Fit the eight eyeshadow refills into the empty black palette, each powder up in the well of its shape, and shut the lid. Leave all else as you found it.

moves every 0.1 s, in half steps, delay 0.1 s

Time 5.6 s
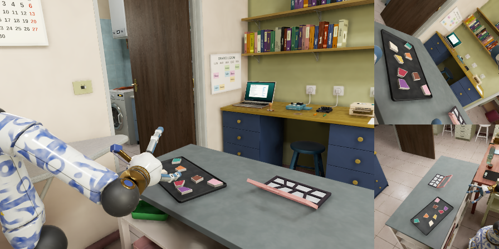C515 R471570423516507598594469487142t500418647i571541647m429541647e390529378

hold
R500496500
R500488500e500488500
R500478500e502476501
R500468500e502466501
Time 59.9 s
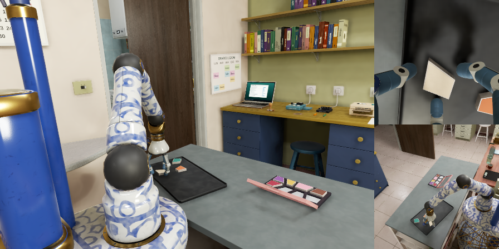C515 R461622516500600500598500520058t500463647i532519647m468518646e451505456

hold
hold
Rt500506500i495497500m505497500
R500500500t500511500i490494500m509494500
Rt500512500i490494500m510494500
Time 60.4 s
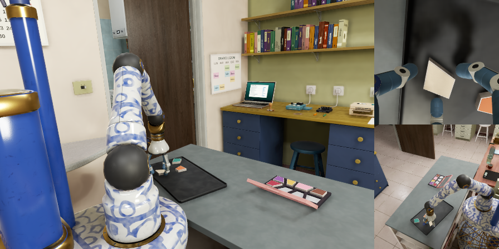C515 R461622516500600500598500520052t500466647i530517647m471517647e451505455

Rt500506500i495497500m505497500
Rt500503499i495497499m505497499
Ri496498498m504498498
Rt500503499i494497498m505497498
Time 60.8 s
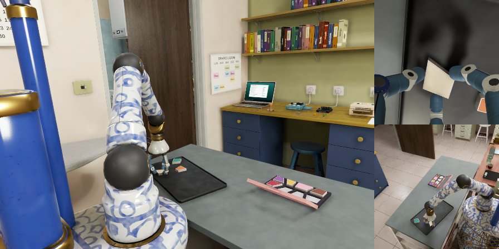C515 R461622516500600500598500520037t500475646i524513647m477513647e451505455

hold
R498500499m505499499
Rt500503499
hold
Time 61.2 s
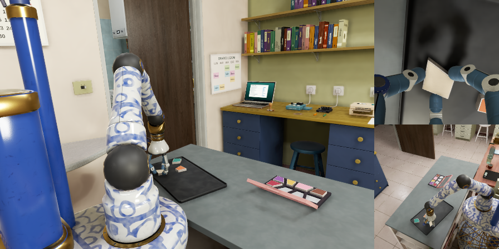C515 R461622516500600500598500520035t500475646i523513647m477512646e451505455

hold
R503494499
R506486497
R519476491500498500500
R535468483
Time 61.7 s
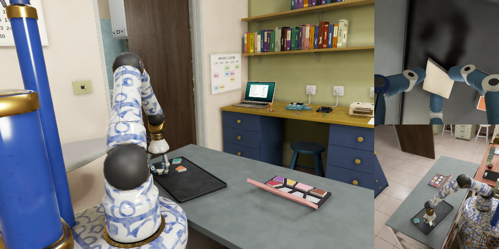C515 R462621515500600500598500520035t500475646i523513647m477513647e451504455

R562464474502496501500
R585466462502496501500
R597472457502496501500
R600478456502494501500
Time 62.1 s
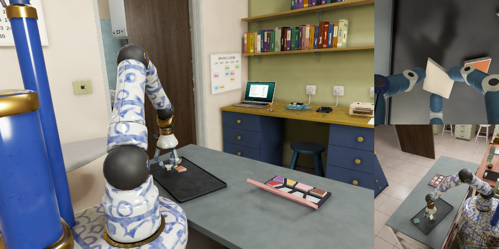C515 R474614510499600502598500522035t500475646i523513647m477513647e458498449

R599484458500494500500
R600486456501496498500
R600488456503496499500
R601490455502494501500
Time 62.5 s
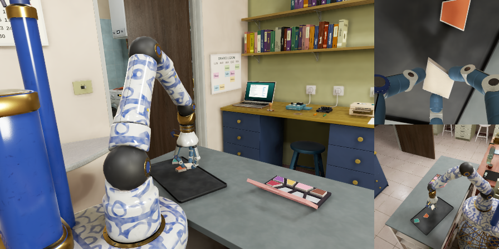C515 R496610500499600503597500526035t500475646i523513647m477513647e468494443

R601494455500494500500
R600496456501496498500
R600496456503496499500
R600496456503494499500
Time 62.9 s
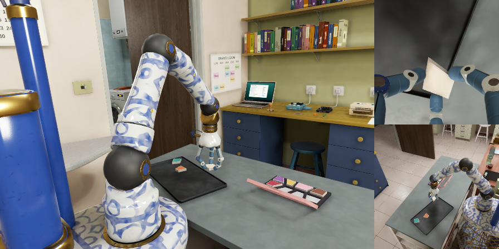C515 R518608490498600504595501530035t500475646i523513647m477513647e479494439

R600500456503494499500
R600502456502496501500e547518495
R600502456500496500500
R600504456501494498500
